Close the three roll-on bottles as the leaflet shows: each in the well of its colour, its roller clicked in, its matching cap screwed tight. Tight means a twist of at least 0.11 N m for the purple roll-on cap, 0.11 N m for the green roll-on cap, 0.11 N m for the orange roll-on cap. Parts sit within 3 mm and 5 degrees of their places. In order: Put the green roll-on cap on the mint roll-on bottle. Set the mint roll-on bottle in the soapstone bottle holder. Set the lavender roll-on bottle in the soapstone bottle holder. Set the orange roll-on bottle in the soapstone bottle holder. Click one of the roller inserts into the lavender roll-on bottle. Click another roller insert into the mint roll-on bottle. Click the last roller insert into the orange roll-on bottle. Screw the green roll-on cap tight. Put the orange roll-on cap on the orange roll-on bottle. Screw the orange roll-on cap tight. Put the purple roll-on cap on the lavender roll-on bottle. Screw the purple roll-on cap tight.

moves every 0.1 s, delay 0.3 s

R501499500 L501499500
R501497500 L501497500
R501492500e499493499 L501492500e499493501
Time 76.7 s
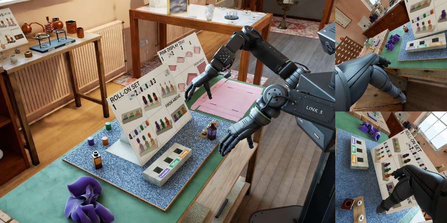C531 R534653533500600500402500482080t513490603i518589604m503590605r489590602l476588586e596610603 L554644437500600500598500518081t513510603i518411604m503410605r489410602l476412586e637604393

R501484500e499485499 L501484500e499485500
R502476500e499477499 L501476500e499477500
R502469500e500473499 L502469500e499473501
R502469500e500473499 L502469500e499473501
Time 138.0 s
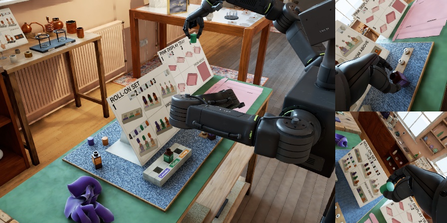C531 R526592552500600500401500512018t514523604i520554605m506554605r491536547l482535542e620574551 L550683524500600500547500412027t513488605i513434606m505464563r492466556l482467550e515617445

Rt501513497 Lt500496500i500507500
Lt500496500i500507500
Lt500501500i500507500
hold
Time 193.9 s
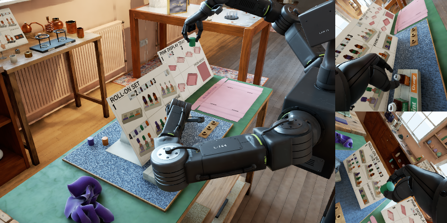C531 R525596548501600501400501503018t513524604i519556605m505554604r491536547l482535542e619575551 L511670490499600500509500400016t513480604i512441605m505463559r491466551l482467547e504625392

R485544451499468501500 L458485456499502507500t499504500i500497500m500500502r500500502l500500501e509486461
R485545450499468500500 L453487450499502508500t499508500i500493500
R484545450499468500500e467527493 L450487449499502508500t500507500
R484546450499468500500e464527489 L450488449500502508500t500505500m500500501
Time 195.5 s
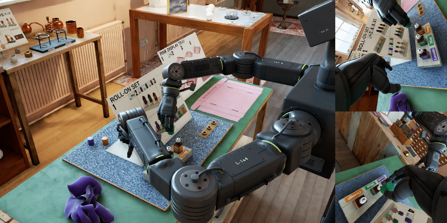C531 R503658481500600500481500402018t513524604i519556605m506554604r491536547l482535542e577613528 L469655448478598499505500400027t512488604i512433605m505463562r492466555l482467550e515615360

R502504499t499508498i500494499m500496499
hold
R502499500500500501500
Rt500509498
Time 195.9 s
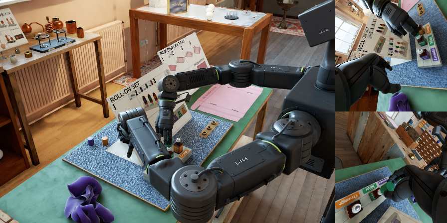C531 R502666476501600500489500401018t513524604i519556605m506554604r491536547l482535542e572619520 L470655448478598499505500400027t512488604i512433605m505463562r492466555l482467550e515615361

hold
hold
hold
R502499501t502510498
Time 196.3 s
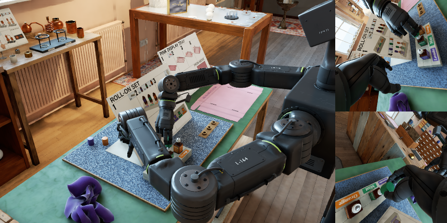C531 R502666476500600500489500401019t511523604i520555605m506555605r491536547l482535542e573619520 L470655448478598499505500400027t512488604i512433605m505463562r492466555l482467550e515615361

R503499501 L502499501
hold
hold
hold
hold
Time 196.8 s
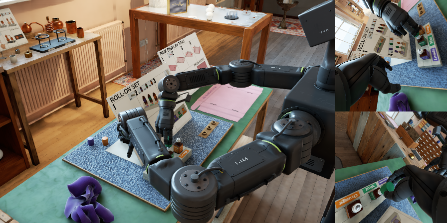C531 R502666476500600500489500401019t512523604i520555605m506554605r491536547l482535542e573619521 L470655448478598499505500400027t512488604i512433605m505463562r492466555l482467550e515615361

R501500500500500499500
R500500500501500497500
R500501500501500496500
R500503500501500496500
R501504500500500497500
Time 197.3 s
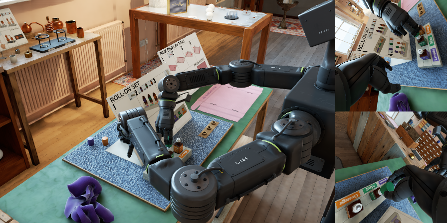C531 R502666476501600500489500401019t512523604i520555605m506554605r491536547l482535542e573619521 L470655448478598499505500400027t512488604i512433605m505463562r492466555l482467550e515615361

R502505501t502510497
R502505501
R502505500
R502505500
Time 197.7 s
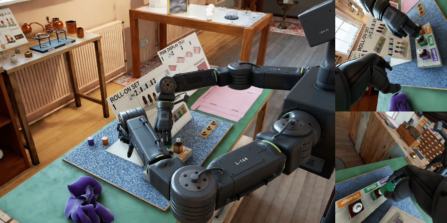C531 R501667476505600501489501401019t512523604i520555605m506554605r491536547l482535542e571619517 L470655448478598499505500400027t512488604i512433605m505463562r492466555l482467550e515615361

R502505500
R502505500
R502505500
R502506500t502510498i498494498m500495498
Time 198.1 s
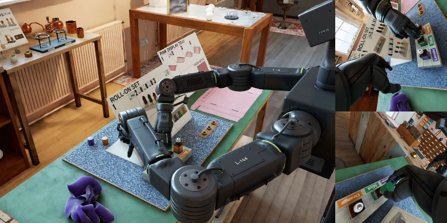C531 R501669476506600500489501401018t513523604i520555606m506554605r491536547l482535542e571620516 L470655448478598499505500400027t512488604i512433605m505463562r492466555l482467550e515615361

R502506500
R503505500t502511498
R503505500t501512497
R502504501
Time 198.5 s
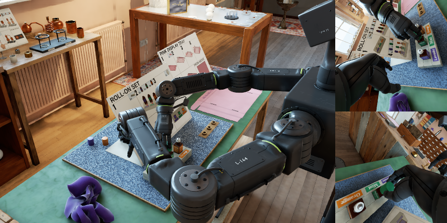C531 R501672476506600500489501401019t513523604i520555605m506554605r491536547l482535542e571621516 L470655448478598499505500400027t512488604i512433605m505463562r492466555l482467550e515615361

hold
R502499500t500513496i499493498
Rt500514496i499492498m499494498
hold
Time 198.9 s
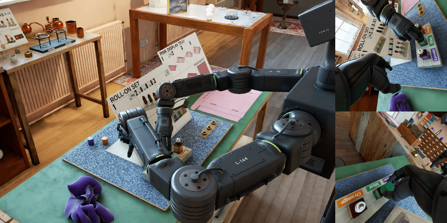C531 R501673476506600500489501401018t514523605i519555605m506554604r491536547l482535542e571623515 L470655448478598499505500400027t512488604i512433605m505463562r492466555l482467550e515615361

hold
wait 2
R503500500500504503500
R504500500500509506500t500515496
R504500500500514506500t500516495i499491497
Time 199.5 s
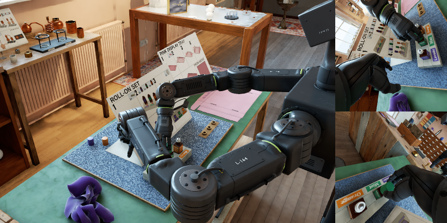C531 R501673476506600500489501401018t513523604i519555605m505554604r491536547l482535542e571623515 L470655448478598499505500400027t512488604i512433605m505463562r492466555l482467550e515615361

R503500500500519503500t501516495
R502500500500527501500m500493497
R502500499499534500500e512486523
R502499500499539501500
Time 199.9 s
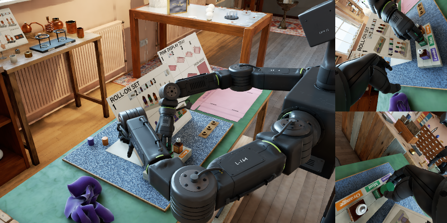C531 R502673476501600500480501402018t512524604i519555605m505554605r491536547l482535542e574623522 L470655448478598499505500400027t512488604i512433605m505463562r492466555l482467550e515615361

R502499500499541501500
R502499500499541500500
R502499499499541500500
R502499499499541500500
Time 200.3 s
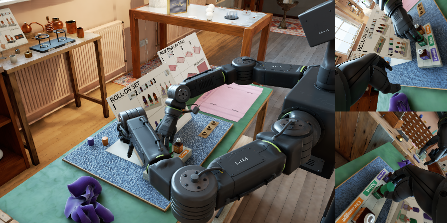C531 R502674476500600501445501416018t511523604i519554605m505554604r491536547l482535542e578618530 L470655448478598499505500400027t512488604i512433605m505463562r492466555l482467550e515615361

R502499499499542500500t504516495
R502499500500542500500
R501499500500542500500e491500486
R501500500500542501500e491517489
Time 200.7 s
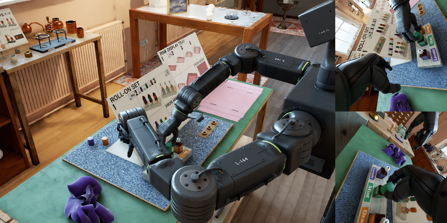C531 R502674476500600500412500453018t511523604i519554605m505554604r491536547l482535542e579606531 L470655448478598499505500400027t512488604i512433605m505463562r492466555l482467550e515615361

R501500500500542501500e490533489
R501500500500543500500e489540485 Le499500502
R501500500500542500500t502512497i499494499m500495499e488536479
R502500500500535499500t501504499i500498499m500498499
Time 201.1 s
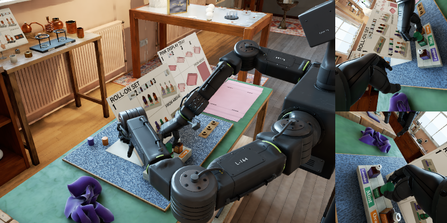C531 R502674476500600500400500501018t512523604i520554605m505554604r491536547l482535542e576604527 L470655448478598499505500400027t512488604i512433605m505463562r492466555l482467550e515615361

R503500500501526500500t500499500i500501500m500501500e491505481
R503500500501510500500t500499500
R502500500501494500500t500498500i500502500m500502500e501503502
R502499500500472499500t500498500i500502500m500502500e510512519
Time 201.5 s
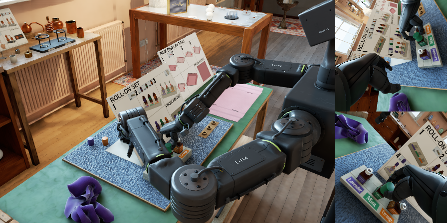C531 R502674476500600499412500548018t513523604i520555605m505554605r491536547l482535542e573615521 L470655448478598499505500400027t512488604i512433605m505463562r492466555l482467550e515614361

R502500501500453499500t500494500i500506500m500506500r500499501l500499501
R502500502500442500500t500493500i500507500m500508500l501498502e522516535
R502499501499437500500r500498505l500499503
R502499501499436500500r500499504l501498504
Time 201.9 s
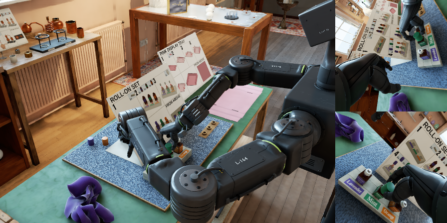C531 R502674475500600500411500546023t512521604i520557605m505556605r491536547l482535542e573616521 L470655448478598499505500400027t512488604i512433605m505463562r492466555l482467550e515614361

R501499501499436501500l500499505
R500498501499437501500i500501500r500501503
R500498501498437501500r500501503l500500503
R501498500498436500500
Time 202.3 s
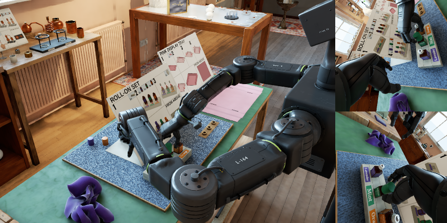C531 R502674476502600501403502475036t512514604i520564605m505564605r491534551l482534545e580620532 L470655448478598499505500400027t512488604i512433605m505463562r492466555l482467550e515615361

R502499499497438500500t501503500i500498500m501498500r500499502e475507459
R502499499498449500500t501505500i500496500m501496500
R502498499499464501500i500496500e479489464
R502498499500481501500t500505500i500496500m500496501
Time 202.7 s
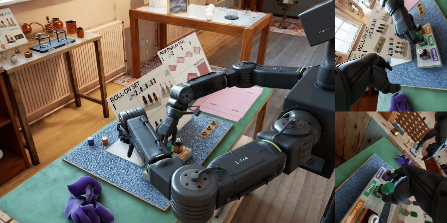C531 R502674476501600502448502415038t512514604i520564605m505564605r491535554l482533550e578625529 L470655448478598499505500400027t512488604i512433605m505463562r492466555l482467550e515615361

R502498501500492501500t500504500i500496500m500496501
R502499501500498500500t500504500i500496500m500496500
Rt500504500i500496500m500495500
Rt500504500i500496500m500494500
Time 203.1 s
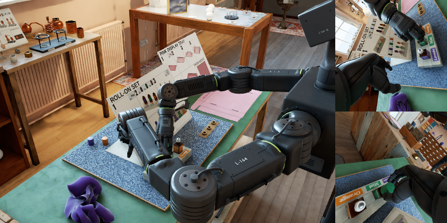C531 R502674476500600500495500400029t513519604i520560605m506560605r491534555l482533550e572624517 L469655448478598499505500400027t512488604i512433605m505463562r492466555l482467550e515615361

R502500499500501500500t499500500i500496500
R502499500500507500500i500496500m500501500
R502500500500515500500
R502500501500527500500t501511497m499495498
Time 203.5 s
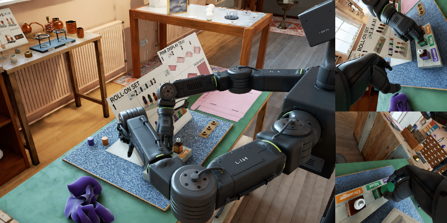C531 R502674476500600500497500400021t513522605i520556605m506556606r491534555l482533550e571623516 L470655448478598499505500400027t512488604i512433605m505463562r492466555l482467550e515615361

R502499501500536500500t502518495i499495498m499490497r500500498l501500498e516493532
R502499501500543501500t503520494i499494497m499489496
R502499500500545501500t503520494i498492497r500500497
R502499499500545501500t503521493i498490497m500489495l501500498e508466516
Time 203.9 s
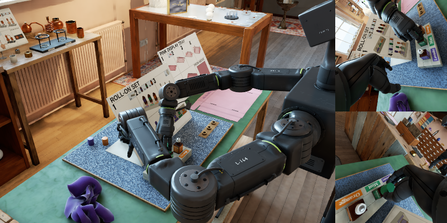C531 R502674476500600500481500402021t512521605i520553605m506555605r491534555l482533550e574623521 L470655448478598499505500400027t512488604i512433605m505463562r492466555l482467550e515615361

R502499499499545500500t503522492m500488495r500500498
R502498500499545500500r500500498l501500498
R502499500499545500500r500500498l500500498
R502499500499545501500
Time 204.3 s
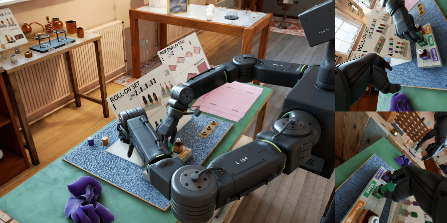C531 R502674476500600501434501425018t512523604i520554605m505554605r491534552l482533548e579616531 L470655448478598499505500400027t512488604i512433605m505463562r492466555l482467550e515615361

R502499500499546501500r500500498l500500498e492492486
R501499500500546501500e491513488
R501498499500546501500e489530487
R501499500500546500500e488538485
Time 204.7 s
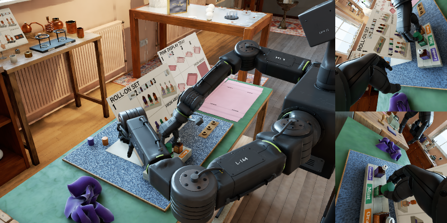C531 R502674476501600500405501470017t512524604i520554605m505554605r492533550l482533545e578603529 L470655448478598499505500400027t512488604i512433605m505463562r492466555l482467550e515615361

R502499500500545500500t502516495i499492497m500491496r500501499l500501500e488534479
R502499500500538500500t501506499i500497499m500497499
R503499500501528500500t500499500i500501500m500501500r500500501l500500501
R503500500501511499500t500499500i500502500m500501500r500499501l500499500
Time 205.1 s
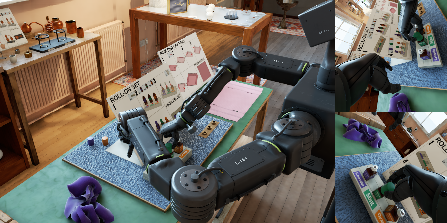C531 R502674476500600500403500524017t512524604i520554605m505554605r492533549l482533544e575610525 L470655448478598499505500400027t512488604i512433605m505463562r492466555l482467550e515615361

R503500500500494499500t500499500i499502500m500502500
R502500500500471499500t501498500i500502500m500502500e511511520
R502500501500453500500t501495500i500506500m500506500r500500501l500500501
R502500502500442500500t500492500i500508500m500509499r500500502l500500502e522515535
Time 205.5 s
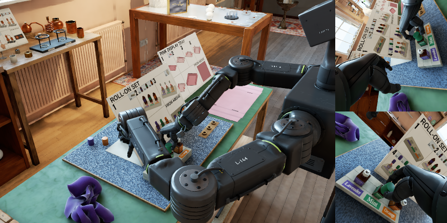C531 R502674476499600500418499557021t512522604i520555605m505556606r492534549l482533545e572615519 L470655448478598499505500400027t512488604i512433605m505463562r492466555l482467550e515615361

R502499501499437500500t500494500m500507499r500501504l501500503
R502499501499436500500l501500504
R501498501499436501500m500501500r500501503l500501503
R500498501499437501500r500500502l500500502
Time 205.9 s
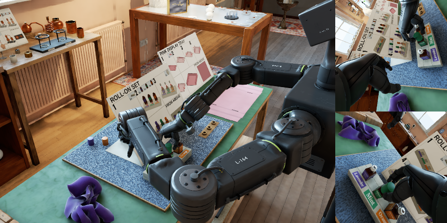C531 R502674476501600501401501514031t513517604i520561605m505561606r492533550l482533545e577618528 L470655448478598499505500400027t512488604i512433605m505463562r492466555l482467550e515614361

R500498501498437501500r500500502l500500501
R500499500498436500500l500500501
R502499499497438500500t500503500i500498500m500498500e476508459
R502499498498449500500t500505500i500495500m500495500e476495457
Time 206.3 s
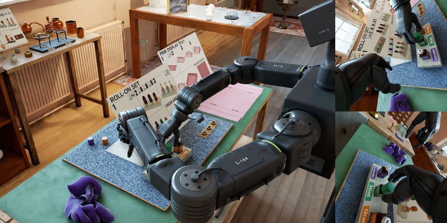C531 R502674476501600502420502441038t512514604i520565605m505565605r492534554l482533549e580621533 L470655448478598499505500400027t512488604i512433605m505463562r492466555l482467550e515615361

R502498498499464501500t500505500
R502498499500481501500t500505500i500495500m500495500
Rt500504500i500495500m500495500
R502499502500498500500t500504500m500495500
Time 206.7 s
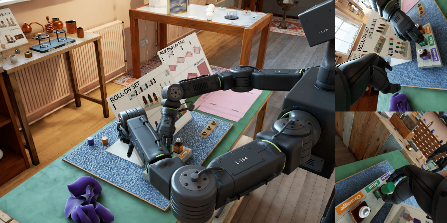C531 R502674476501600500480500402034t513516604i520563605m505563605r492534555l482533550e574625522 L469655448478598499505500400027t512488604i512433605m505463562r492466555l482467550e515615361

Rt500504500i500495500m500495500
Rt500505500i500495500m500495500
Rt500499500i500495500m501500500
R502499499500501500500t501508498i499497499m500497499e500496499
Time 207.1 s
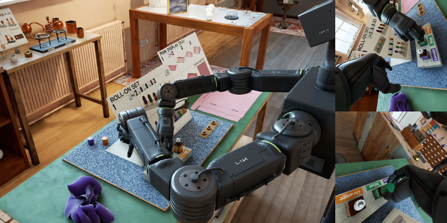C531 R502674476500600500497500400023t513521605i520557605m505557605r492534555l482533550e572624516 L470655448478598499505500400027t512488604i512433605m505463562r492466555l482467550e515615361

R502499500500507500500t502517495i499494498m500494497r500500498l501500498e502494507
R502499500500515500500t502521493i499493497m499492496
R502499501500527500500t501516495i499494498m499493497r500500497
R502499501500536501500t502516495i499492497m499492497l501500498e515491532
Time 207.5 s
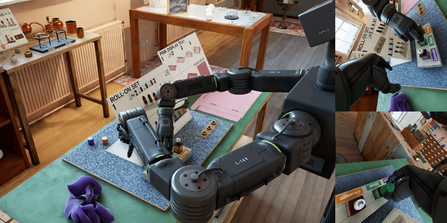C531 R502674476500600500497500400021t513521605i520554606m506555605r492534555l482533550e571624516 L470655448478598499505500400027t512488604i512433605m505463562r492466555l482467550e515615361

R502499500500542501500t502517495m500491497r500500498
R502499500500545501500t502519494i498490497m500490497r500500498l500500498
R502499499500546500500t503521493i498489497m500489496r500500498l500500498e507463513 Le499501501
R502499499499545501500t503522493r500500498
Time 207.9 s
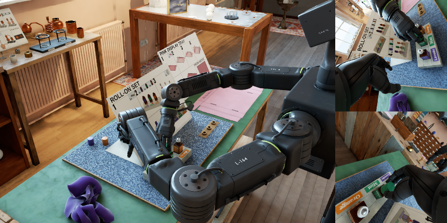C531 R502674476501600501470501405018t512524604i520554605m505555605r492534553l483533548e575621525 L470655448478598499505500400027t512488604i512433605m505463562r492466555l482467550e515615361

R502499500499545501500r500500498l500500498
R503499500499545500500r500500498l500501498e497469490
R502499500499545500500e495489490
R501499500499546501500
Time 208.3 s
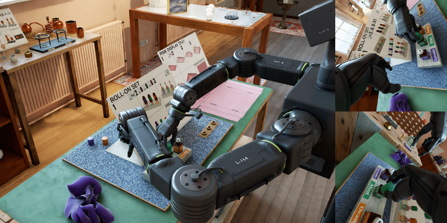C531 R502674476500600501424501435017t512524604i520553605m505554605r492534550l482533545e578609531 L470655448478598499505500400027t512488604i512433605m505463562r492466555l482467550e515615361

R501499500500546501500t503522492r499501499l500501499e491513488
R501499500500546501500e490526488
R501499500500546500500e488538485
R501499500500545500500t502517495i498492498m500492497e488540480
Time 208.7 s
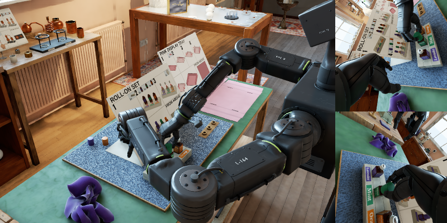C531 R502674476501600500401501483017t513524604i521554605m505554605r492534549l482534543e577602528 L470655448478598499505500400027t512488604i512433605m505463562r492466555l482467550e515615361

R502500500500538500500t501506499i499497499m500497499
R503500500500528500500t500499500i500501500m500501500
R503500500501511500500t500499500i500501500m500501500e496501491
R503500500501494499500t500499500i500502500m500502500e501504502
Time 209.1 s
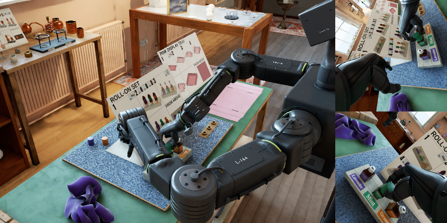C531 R501674476500600500407500537017t513524604i521554605m505554605r491535548l482535543e574612523 L470655448478598499505500400027t512488604i512433605m505463562r492466555l482467550e515615361

R502499501500472499500t501498500i500502500m500502500e510511519
R502499501500453499500t501495500i500506500m500505500r500500501l500500501
R502500502500442500500t500492500i500509500m500508500r501498503e522515535
R502500501499437500500t500494500i500507500r500499505l500499504
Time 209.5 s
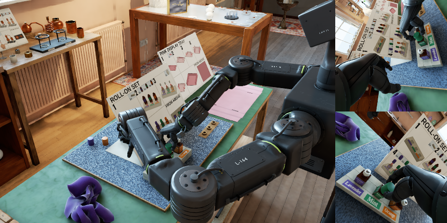C531 R502674476500600500416499554022t512521605i521556606m505557605r491535548l482535543e572615519 L470655448478598499505500400027t512488604i512433605m505463562r492466555l482467550e515615361

R502500501499436500500m500504500l500499503
R501498501499436501500i499501500l501499505
R500498501498437501500r500500502
R500498501498437501500l501499503
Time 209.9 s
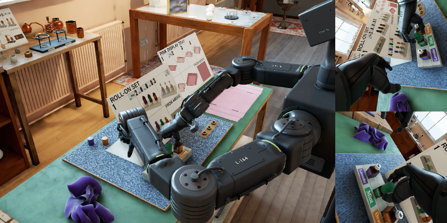C531 R502675476501600501400502494036t513515605i521564606m505564605r492533550l482534544e578619530 L470655448478598499505500400027t512488604i512433605m505463562r492466555l482467550e515615361

R501499500498436500500r500500502
R502499499498438500500t500504500i500497500m500497500e476507459
R502499498498449500500t500506500i500495500m500495500e476496457
R502498499498464501500i500494500m500495500e479490464
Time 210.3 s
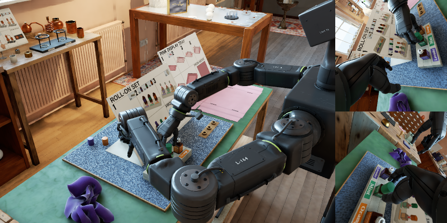C531 R502674476501600502432502426038t513514605i520565606m505565606r492533554l482533549e580624531 L470655448478598499505500400027t512488604i512433605m505463562r492466555l482467550e515615361

R502498500499481501500t500505500i500494500m500494500
R502498501500492501500t500505500i500494500m500494500
Rt500505500i500494500m500494500
Rt500505500i500494500m500494500
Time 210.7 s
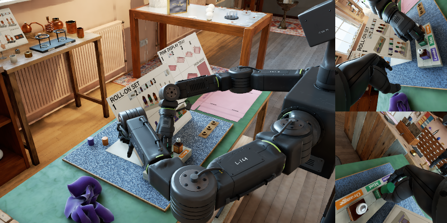C531 R502675476501600500490500401029t513518605i520560606m505561606r491533555l482533550e573625519 L469655448478598499505500400027t512488604i512433605m505463562r492466555l482467550e515615361

Rt500502499i500498499m500499499
R502500500500501500500t501511497i499495498m500496498
R502500500500507500500t502519494i499492497m500493496r500500498l500500498
R502499500500515500500t502524491i498489496m499489495
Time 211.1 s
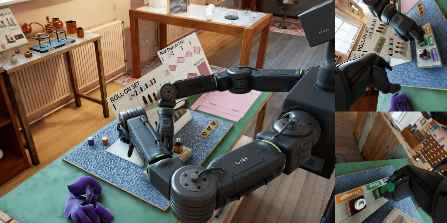C531 R502674476500600500497500400021t513521605i520555606m505555606r491533555l482533550e572624517 L470655448478598499505500400027t512488604i512433605m505463562r492466555l482467550e515615361

R502499500500526500500t502523492r500500497l501500498
R502499500500536500500t502519494i499491497m499490496l501500498e517491532
R502499500500543500500t502516495i499492498m500491497r500500498
R502499501500545500500t502519494i499491498m500490497r500500498l500500498
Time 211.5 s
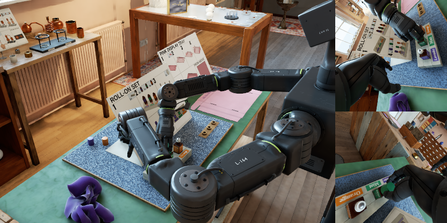C531 R502674476500600500489500401018t513523604i520554605m505555605r492533554l482533548e573624519 L470655448478598499505500400027t512488604i512433605m505463562r492466555l482467550e515615361

R502499500499545501500t502521493i498490497m500489496r500500498l500500498e508467516
R502499500499545501500t502522492r500500498
R502499500499545501500r500500498l500501498
R502499499499545500500m500489495r500501498
